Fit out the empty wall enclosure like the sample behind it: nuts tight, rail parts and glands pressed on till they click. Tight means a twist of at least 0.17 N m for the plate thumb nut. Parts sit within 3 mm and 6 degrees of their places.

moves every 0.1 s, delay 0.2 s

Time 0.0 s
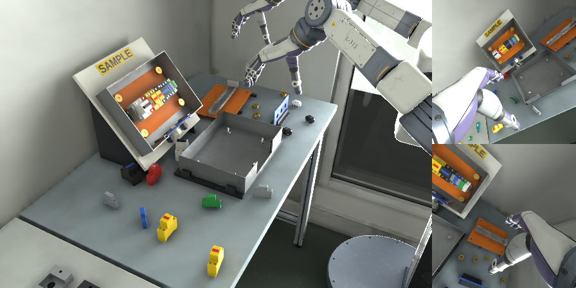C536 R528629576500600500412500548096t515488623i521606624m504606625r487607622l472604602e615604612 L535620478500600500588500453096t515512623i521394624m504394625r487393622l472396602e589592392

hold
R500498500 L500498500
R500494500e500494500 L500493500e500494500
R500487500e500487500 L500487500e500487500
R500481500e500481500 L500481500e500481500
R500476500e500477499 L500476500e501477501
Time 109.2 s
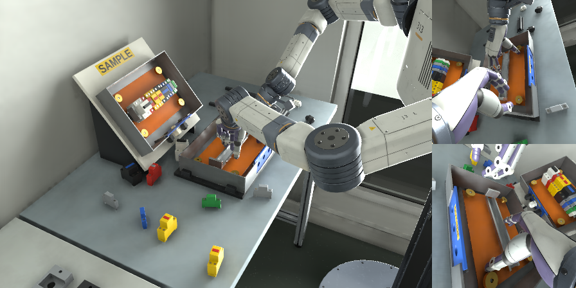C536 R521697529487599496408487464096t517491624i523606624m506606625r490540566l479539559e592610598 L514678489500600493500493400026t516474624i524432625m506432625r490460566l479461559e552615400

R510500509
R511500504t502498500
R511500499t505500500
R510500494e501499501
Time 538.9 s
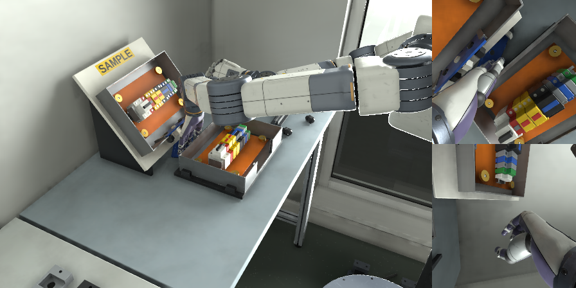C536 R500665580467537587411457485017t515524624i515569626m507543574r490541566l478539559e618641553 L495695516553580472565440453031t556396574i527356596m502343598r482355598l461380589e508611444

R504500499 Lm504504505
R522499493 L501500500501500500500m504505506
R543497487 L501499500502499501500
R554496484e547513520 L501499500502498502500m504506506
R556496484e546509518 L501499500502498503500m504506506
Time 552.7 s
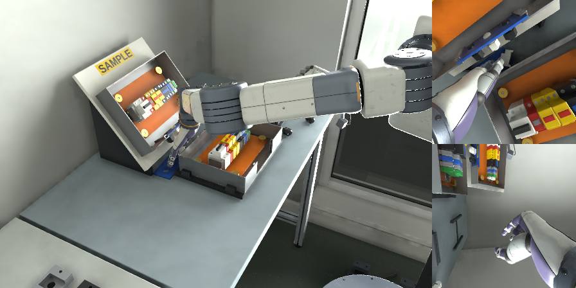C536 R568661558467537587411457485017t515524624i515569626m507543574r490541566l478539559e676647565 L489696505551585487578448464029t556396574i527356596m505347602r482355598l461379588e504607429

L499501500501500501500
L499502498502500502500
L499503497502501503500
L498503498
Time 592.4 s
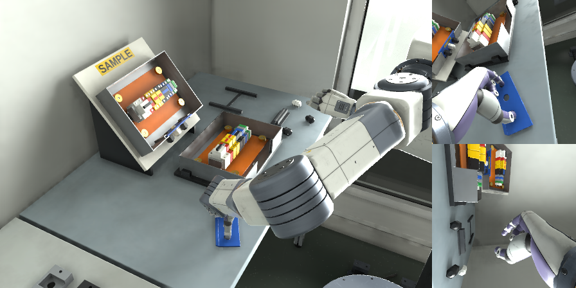C536 R581675546467537587411457485017t515524624i515569626m507543574r490541566l478539559e683662561 L509705445506600500500500400045t514494624i515413625m506457574r490460566l479461560e526605363

L542501518500509495500
L537501525500507495500t503499500
L533501529500506495500t503498500
L525501527500504496500t502497500e481506523
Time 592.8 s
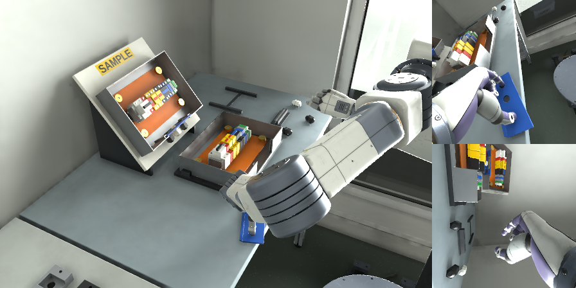C536 R581675546467537587411457485017t515524624i515569626m507543574r490541566l478539559e683662561 L527705450511599498486500401046t514496624i515413625m506457574r490460566l479461560e525606365

L518501522500502497500t501496500
L512501517500501498500
L508501512500501498500t501496501i500499500
L504501506
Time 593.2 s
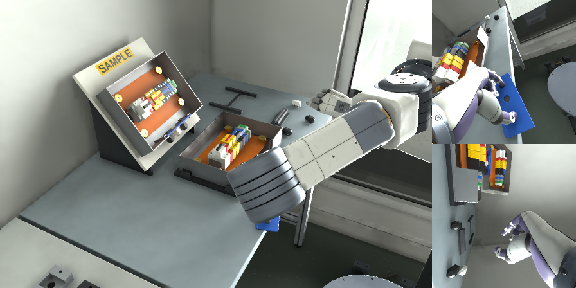C536 R581675546467537587411457485017t515524624i515569626m507543574r490541566l478539559e683662561 L537705460516599497481500402045t516495624i515413625m506457574r490460566l479461560e518608373

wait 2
L500502501t501496500
hold
Rt500496501i500505501m499500505
Rt500485502i501516502m498505523 Lt502495500
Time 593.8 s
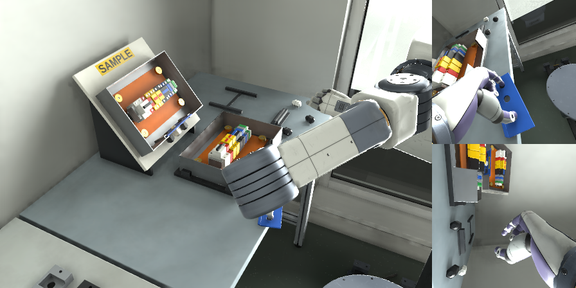C536 R581675546467537587411457485017t515524624i515569626m507543574r490541566l478539559e683662561 L538705463517598496480500402045t516495624i515413625m506457574r490460566l479461560e516609376

Rt500474501i504527501m498527543
Rt500470498i508528498m500551543
Rt500478497m501556525
Ri504508498m501532506
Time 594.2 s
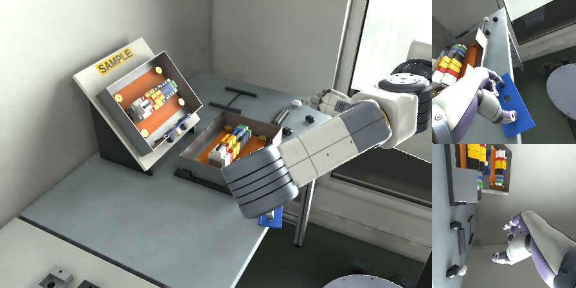C536 R581675546467537587411457485057t515504626i518593627m505558611r490541566l478539559e683662561 L538705463517598496480500402044t517494624i515413625m506457574r490460566l479461560e516609376

Rm501516499
Ri501503499
R499501497499499501500t500505502i500494501m500494500 L500501500
R495507480495497504500t500516501i500489501m500488500 L500499500
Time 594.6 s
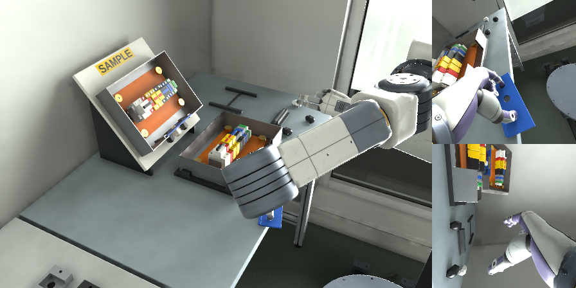C536 R581675546467537587411457485096t515488623i523605625m506604625r490541566l478539559e683662561 L538705463517598496480500402044t517494624i515413625m506457574r490460566l479461560e516609376

R490513462490494507500t500511501i500487500m500488500 L500497501
R488515452487492508500t501510500i500490500m500488500e488519479 L500492500t500499500
R488515451487492509500i500489500m500488500e488517480 L499485499t498502500
R488516452487492510500t500504499i500488500m500488500 L494472494501499502500
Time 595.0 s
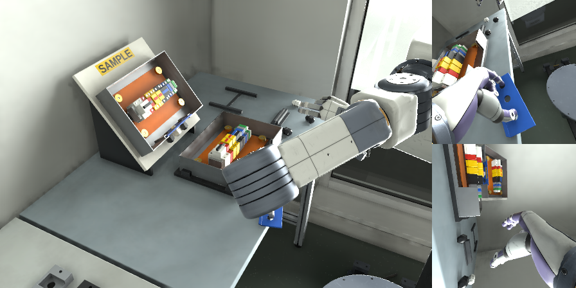C536 R578679535460543581415449484076t515501626i523592625m506593625r490541566l478539559e681666557 L538704463517598496480500402041t518490624i515413625m506457574r490460566l479461560e516609376

R488517452487491510500t500510500i500489500m500488500 L488460487501499504500t498503500
R488516452487491510500t500511500i500488500m500488500 L481460476500499504500
R488517452488492510500t500509500i500488500m500488500e486514478 L474467469500499504500
R487517452488492510500t500509500i500493500m500495500e483513478 L469474464501499505500
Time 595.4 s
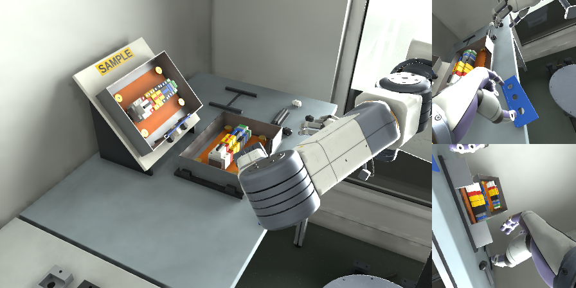C536 R571686512442550564427433486049t515511625i523576626m506575625r490541566l478539559e675675545 L533690457513599498482500402044t516493624i515413625m506457574r490460566l479461560e526604363

R487517452488492511500t500510500i500494500m500495500e483512477 L466477463501499505500
R488517453488492511500t500511500 L467478463500498504500
R488517453488491511500t500504499i500496499m500496499 L467477463500498505500e533504481
R487517454489491511500t501513497i499492498m500492498r500500498l501500498 L467478463500499505500
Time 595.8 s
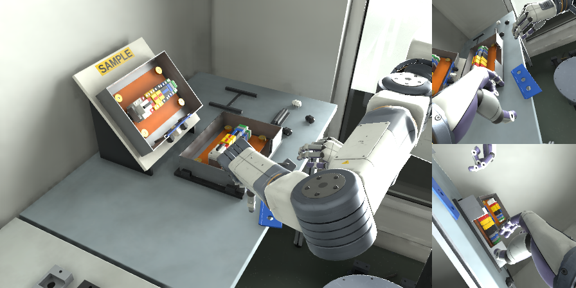C536 R566693494429549550438422490031t515521625i523567626m506567626r490541566l478539559e670679538 L521680444507600500483501401044t515494624i515413625m506457574r490460566l479461560e539603353

R487518453489492511500t500505499i500498500m500498500r500499500l501500500 L469480465500499504500
R487518452489492511500t500510498i500497499m500497499r500500499l500500499 L480487478500499503500
R487518453489492512500t499497501i501504501m500504501r500500501l500500501
R489517458490492512500r500500501l500500501
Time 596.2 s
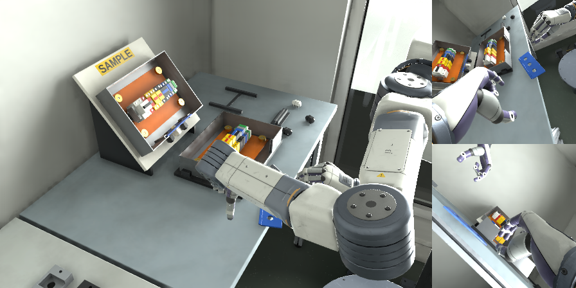C536 R560700473416543534453412497015t516532623i523561625m506562625r490540565l479539559e661684526 L508671429500600500485500401044t515494624i515413625m506457574r490460566l479461560e551604346

R491515464490492511500
R494509478494495507500
Ri500501500
L500500500
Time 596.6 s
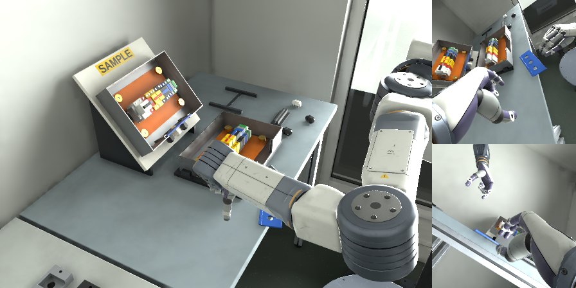C536 R555706455407531518470405505021t515529624i524565625m506565625r490540566l479539559e649685510 L507671429499600500485500401044t515494624i515413625m506457574r490460566l479461560e552604345

hold
hold
hold
R489501503500499500500
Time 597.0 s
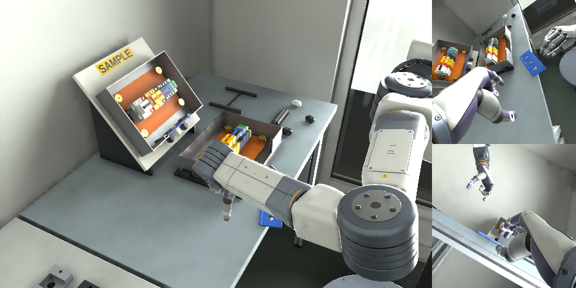C536 R555706455407531518470405506022t515529624i524565625m506565625r490540566l479539559e649685510 L507671429499600500485500401044t515494624i515413625m506457574r490460566l479461560e552604345

R479502506499498500500
R477502506e492498495
R481502504e499500491
R487502502e501501491
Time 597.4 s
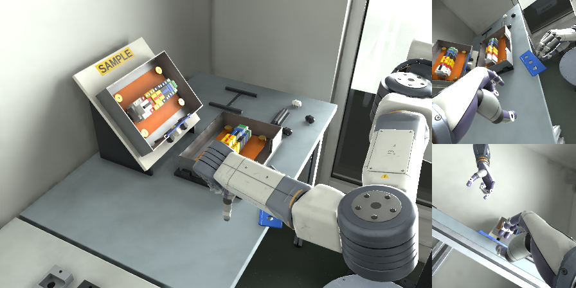C536 R548707457406531516470405506022t515529624i524565625m506565625r490540566l479539559e646684510 L507671429499600500485500401044t515494624i515413625m506457574r490460566l479461560e552604345

R491501501e500501494
hold
R499501500 L500500500
hold
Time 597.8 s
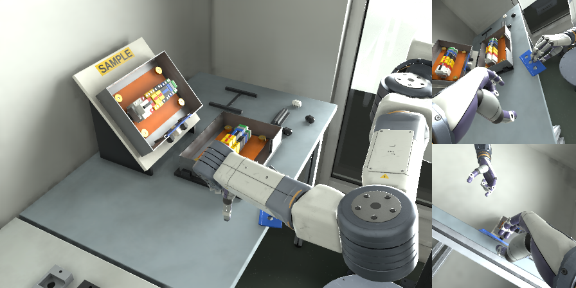C536 R544707457406531516469405506022t515529624i524565625m506565625r490540566l479539559e646684507 L507671429499600500485500401044t515494624i515413625m506457574r490460566l479461560e552604345

R500500500
Rt500504500i500495500m500495500
R499500500
Rt500504500i500494500m500495500e504500496
Rt500503500i500494500m500495500
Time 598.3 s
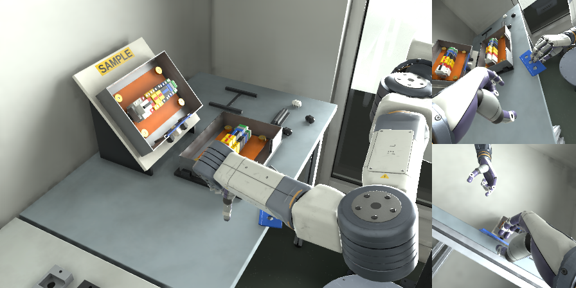C536 R544707458406531516469405506020t515529624i524564626m506564625r490540566l479539559e646685507 L507671429499600500485500401044t515494624i515413625m506457574r490460566l479461560e552604345

Rt500503500i500494500m500495500
Rt500503500i500494500m500495500
Rt500504501i500494500m500495500
Rt500504500i500499499m500497499
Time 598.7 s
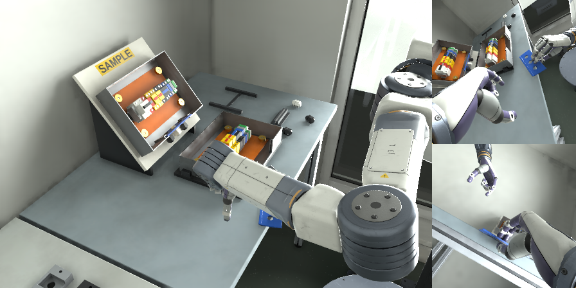C536 R544707457406531516469405506007t515535624i524556626m506556625r490540566l479539559e647685506 L507671429499600500485500401044t515494624i515413625m506457574r490460566l479461560e552604345

Rt500505500i499500499m500500499
Rt501508497i498493498m500496498r500500499
Rt501514494i497488496m499491496r500500497l500500498
Rt502520491i496485494m499487494l501500497
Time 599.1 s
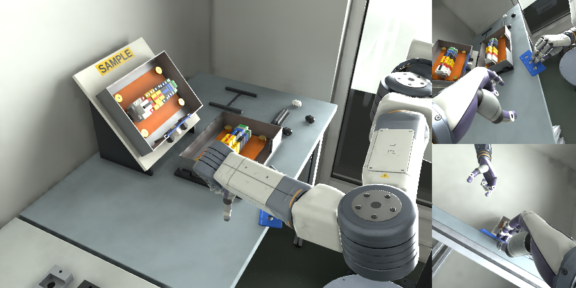C536 R544707458406531516469405506003t515538625i524555626m506555626r490540566l479539559e647685506 L507671429499600500485500401044t515494624i515413625m506457574r490460566l479461560e552604345

Rm499489495r500500497
Ri498488495r500500497l501501497
Rm499491495r500500497
R500499501r500500497l500500498
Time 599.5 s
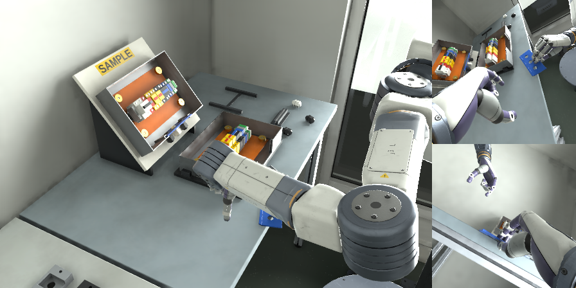C536 R543707457406531516470405506000t515538624i522552626m506553625r490540563l479539557e647684506 L507671429499600500485500401044t515494624i515413625m506457574r490460566l479461560e552604345

R500495500r500500497l500500498e506502499
R498489500e507502500
R497485500r500501498l500501498
R497488501
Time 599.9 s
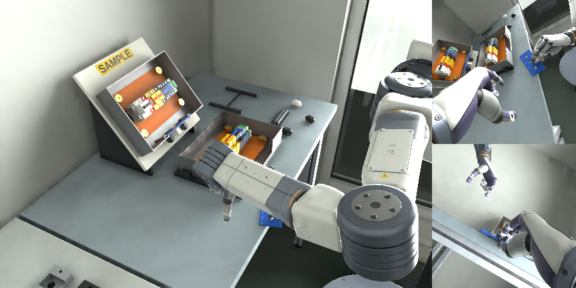C536 R543706458406531516469405506000t515538624i525552626m505552625r491540559l479540553e649685506 L507671429499600500485500401044t515494624i515413625m506457574r490460566l479461560e552604345

hold
Rr499501499l500501499
hold
R500497500500500499500
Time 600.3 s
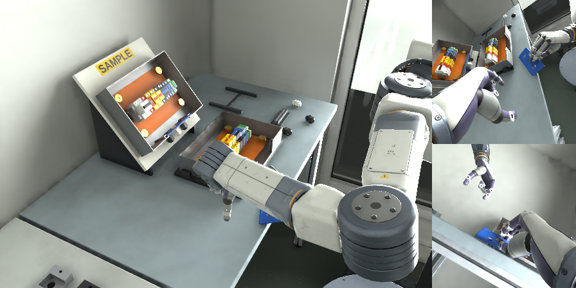C536 R542702458406531516469405506000t515539624i525552626m505553625r491541557l479541552e649685507 L507671429499600500485500401044t515494624i515413625m506457574r490460566l479461560e552604345

R500485500499502494500r500502499
R499472501498503488500
R498467506497504485500
R497470512497504484500
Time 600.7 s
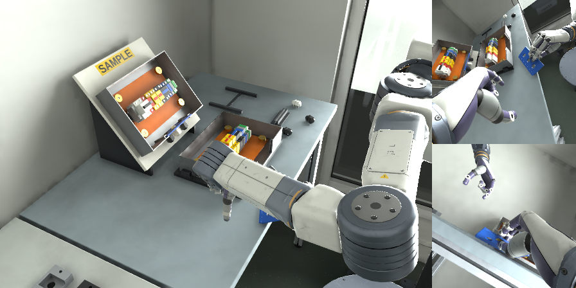C536 R542700458408535517466406507000t515539624i525552626m505553625r490542556l478542551e651685507 L507671429499600500485500401044t515494624i515413625m506457574r490460566l479461560e552604345

R496474518496505483500
R495477521496505483500e509500485
R494479524496505483500e495499496
R493483526496504483500e481499510
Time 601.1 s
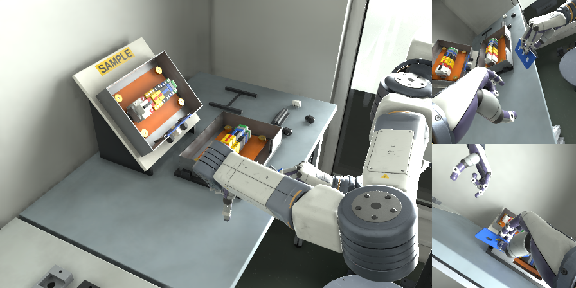C536 R542688463420556520445417514000t515539624i525552626m505553625r490543556l478542551e659686501 L507671429499600500485500401044t515494624i515413625m506457574r490460566l479461560e552604345

R492486528495504483500e471497519
R493487528495505483500e466495522
R493488527495505483500e463492523
R493488527494504482500e460489525
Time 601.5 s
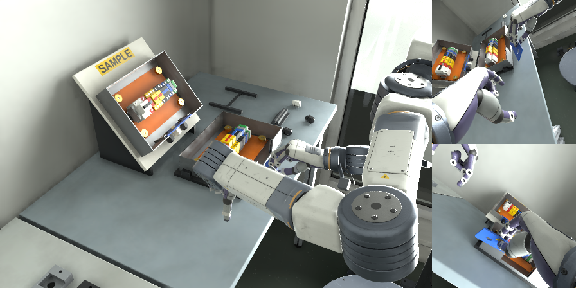C536 R539681475440578519426437525000t515539624i525552626m505553625r490543556l478542551e650685507 L507671429499600500485500401044t515494624i515413625m506457574r490460566l479461560e552604345

R493488528493504482500e460486526
R493488527493505483500i496488495e461483525
R492488528494505483500e462480526
R492489529493505483500e464477528
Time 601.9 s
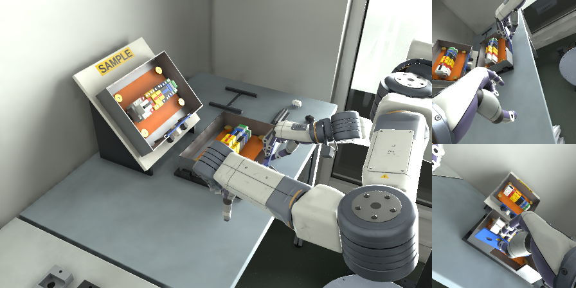C536 R538677485460590515416457534000t515539624i525552626m505553625r490543556l478542551e638681515 L507671429499600500485500401044t515494624i515413625m506457574r490460566l479461560e552604345

R493492529493504483500e468476528
R493495528493504484500e473475528
R494503523493504486500e481479523
R496509515494504489500e489486517
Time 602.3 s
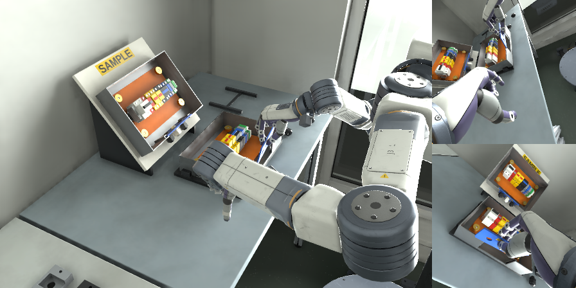C536 R535673497484598508411482543000t515539624i525552626m505553625r490543556l478542551e623672527 L507671429499600500485500401044t515494624i515413625m506457574r490460566l479461560e552604345

R498509507497502494500e495493509
hold
R500500500
R501499500500500500500i495487495m500490495
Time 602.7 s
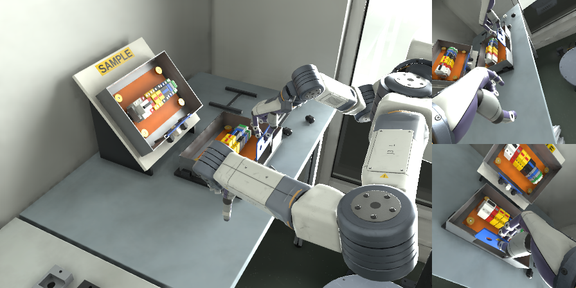C536 R534676504500600500412500548000t515539624i525552626m505553625r490543556l478542551e617666534 L507671429499600500485500401044t515494624i515413625m506457574r490460566l479461560e552604345

hold
hold
R499500499503502503500e499496506
R498501499505503505500e497493511
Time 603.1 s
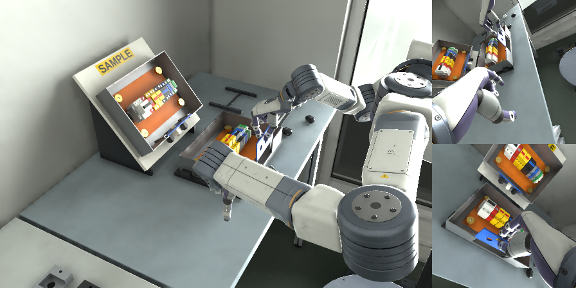C536 R534676504500600500412500548000t514539624i523552626m505553625r490543556l478542551e617666534 L507671429499600500485500401044t515494624i515413625m506457574r490460566l479461560e552604345

R499502499503502504500
R501504499e501497506
R503505499e501497505
R503505499e501498505
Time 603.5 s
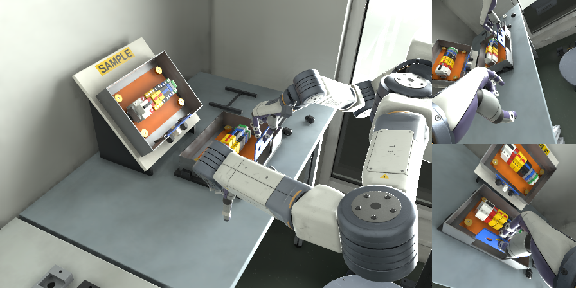C536 R534677503495600504414494550000t514539624i523552626m505553625r490543556l478542551e617664538 L507671429499600500485500401044t515494624i515413625m506457574r490460566l479461560e552604345

R502505499e500499504
R500505500e500498504
R500506500e500497504
Rt502518493
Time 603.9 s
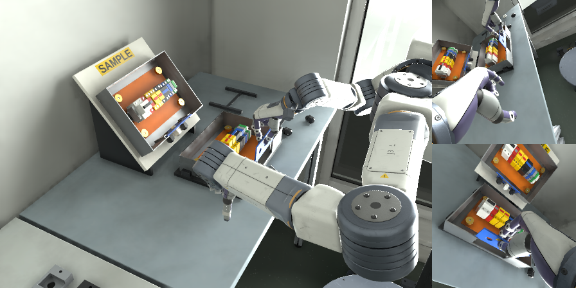C536 R535679503495600504414494550000t514539624i523552626m505553625r490543556l478542551e618663539 L507671429499600500485500401044t515494624i515413625m506457574r490460566l479461560e552604345

R500501500
hold
hold
R500508500499500500500
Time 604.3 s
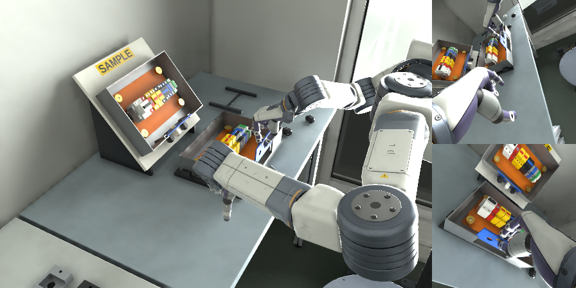C536 R535680503495600504414494550000t514539624i523552626m505553625r490543556l478542551e618663540 L507671429499600500485500401044t515494624i515413625m506457574r490460566l479461560e552604345

R500517501498499500500
R500522501498499499500
R500521500
R500516500
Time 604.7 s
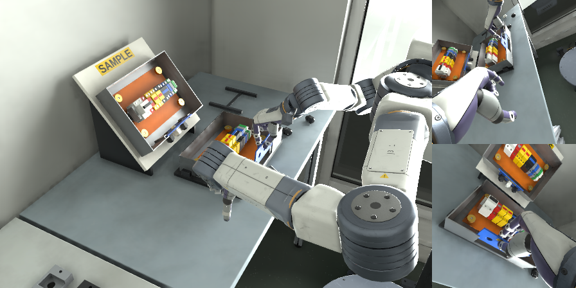C536 R534684503495600503413494550000t514539624i523552626m505553625r490543556l478542551e619664540 L507671429499600500485500401044t515494624i515413625m506457574r490460566l479461560e552604345

R500511500
R500505500
hold
hold
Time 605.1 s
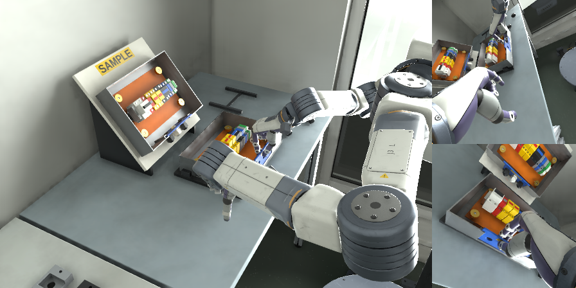C536 R534691503496600502413496549000t514539624i523552626m505553625r490543556l478542551e622666540 L507671429499600500485500401044t515494624i515413625m506457574r490460566l479461560e552604345

R500499499500499502500t500510497i499493498m500495498 L509501520501503502500t499488500i500513500
R500498499500498503500t501500500i500499500m500499500 L519503541502506504500
R501499500500498502500t500498500i500503500m500502500 L524504550502507505500t500489500i500512500
R500499500t500496499i500505500m500504499 L524503551503506505500t500497500
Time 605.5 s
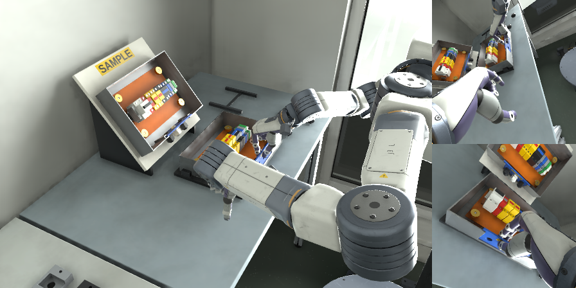C536 R534691503495600502413495549000t514538624i523552626m505553625r490543556l478542551e622666540 L508671431498600501484501401040t515491624i515416625m506457574r490460566l479461560e550604346

R500497500t500491500i500513499m500511499r500499502l500499501 L523503549504506505500t500499500
R501493501t500491500i500514499r500496503l500499503 L523503548504506505500t500498500
R507482509t501496501i500511499m501506501r500499505l500499503 L523503549504507505500t500499500i500503500
R513472521500499499500i501503499r500499503l501499506e505491520 L523503550504507505500t501493499i501509499m500500499r500500499l500500499
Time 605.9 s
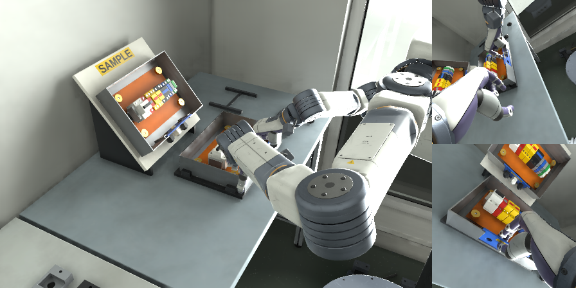C536 R534690503493600502412493547014t514531624i523560627m505561625r490542557l478541552e623666541 L519673455491599506473503404024t515481624i515427625m506457574r490460566l479461560e534602356

R520475533i501498499m501500500r500500502e515491529 L523503550504507505500t500497500i500503500m500500501r500499500l501500500
R526485540499498499500r500501504l501499504e527494533 L524503550504506505500t500499500i500497500m500500501r500500501e463502546
R530493544499498498500i500499500r500501504l500500502e535495533 L524503549504506504500r500500501
R530495545r500500502l500500501 L523502549504506504500
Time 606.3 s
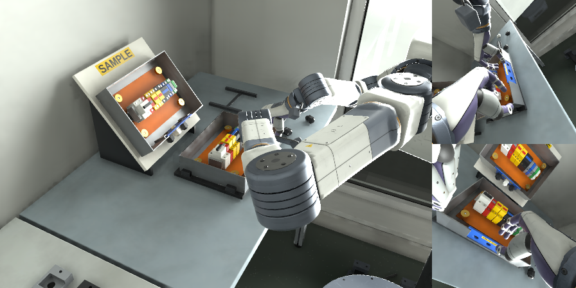C536 R539681511493600502412493547021t515529625i524565625m506564626r490541561l479540557e626664548 L527674474485598511465505407017t515477624i516433625m506457574r490460565l479461559e522604368

R529496544500499499500r500499501 L522504548504507504500
R528496544500498498500r500499501 L522504548504507505500
R528496544500498498500 L522503548505506505500
R529496545r500500501e544483525 L523503549505506504500
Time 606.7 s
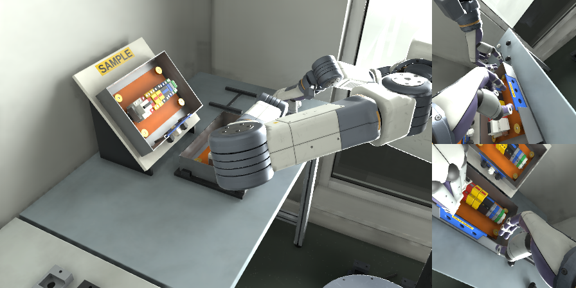C536 R552679529495600501411495545020t515529625i524564625m506564625r490541564l479539559e642661561 L537675495481596518455508411020t515478624i515428625m506457575r490460566l479461560e508606392

R530496544500499499500 L522503548505506504500
R529495544499498498500 L522503548505507504500
R529496544 L523504549505507504500
R528496544500498499500 L522504548505506504500e505513552
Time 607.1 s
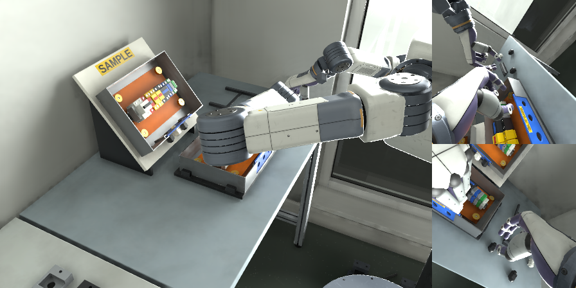C536 R565677548497600501410497543020t515529625i524564625m506564625r490540566l479539559e661655571 L547677516476594526447510416021t515478624i515428625m506457575r490460566l479461560e503613415

R529496544500498499500 L522506548505506503500e508511550
R528496542 L521510547505507503500
R518497527 L519521541506507503500
L515532532506506503500
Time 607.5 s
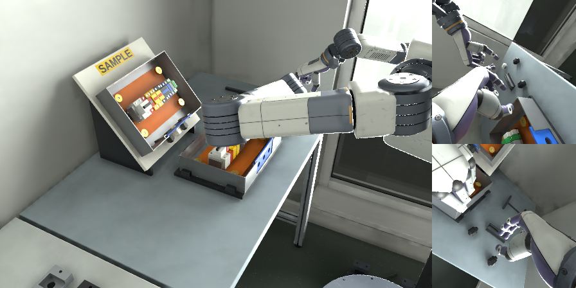C536 R579675569499600500408499540020t515529625i524564625m506564625r490540566l479539559e683643576 L558679539475590535438513423021t515478624i515428625m506457575r490460566l479461560e507620442

R499500500500500499500 L508540518505505503500
L502540506504504502500
L499526499
L500509499501501501500
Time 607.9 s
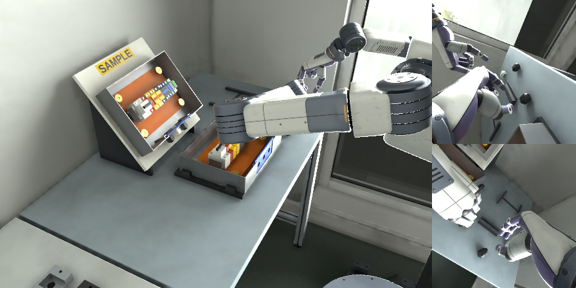C536 R582674574500600500408500540020t515529625i524564625m506564625r490540566l479539559e685641577 L563693551474586544431515429021t515478624i515428625m506457575r490460566l479461560e513632449

L500501500
hold
hold
hold
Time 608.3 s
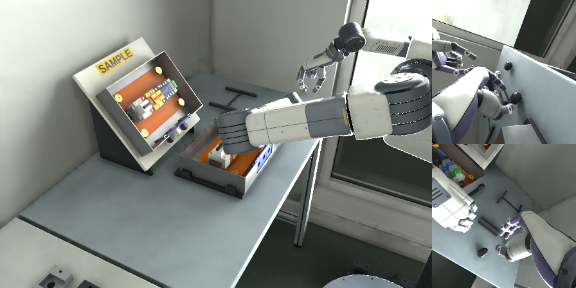C536 R582674573500600500408500540020t515529625i524564625m506564625r490540566l479539559e685641577 L563697551474585545429515431021t515478624i515428625m506457575r490460566l479461560e513634449

L500511500500499499500
L500521501
L500520501500499499500
L500511501
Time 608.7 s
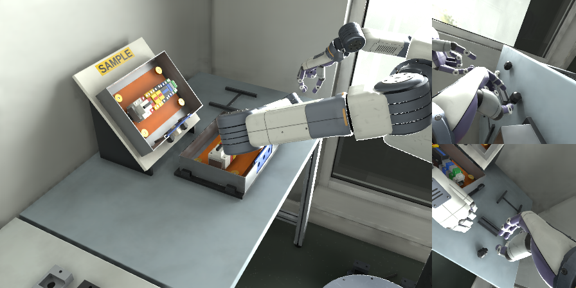C536 R582674573500600500408500540020t515529625i524564625m506564625r490540566l479539559e685641577 L563698551474585545430516430021t515478624i515428625m506457575r490460566l479461560e514635449

hold
L500501500
hold
hold
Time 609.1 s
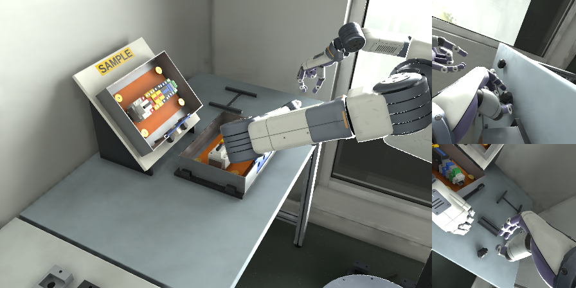C536 R582674573500600500408500540020t515529625i524564625m506564625r490540566l479539559e685641577 L563704552474586545431516430021t514478624i515428625m506457575r490460566l479461560e516639448

Lt501489500i500511500
hold
Lt501496499i500503499
Lt501488496i502512496m500500498r500500498l500500498
Lt502478492i503522492m500500497r500500497l500500497
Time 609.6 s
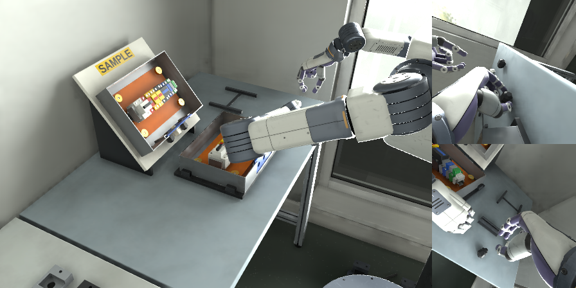C536 R582674573500600500408500540020t515529625i524564625m506564625r490540566l479539559e685641577 L563704552474586545431516430011t515471625i515434626m506457575r490460566l479461560e516639448

Lt503473490i504526490m500500497r500500497
L500490500500499500500m500500497r500500497l501500497
L500472499500497500500t502481494i503519493m500500497r500500497
L498458493500496500500t502488497i503513496m500500497r500500497l501499498e488478495
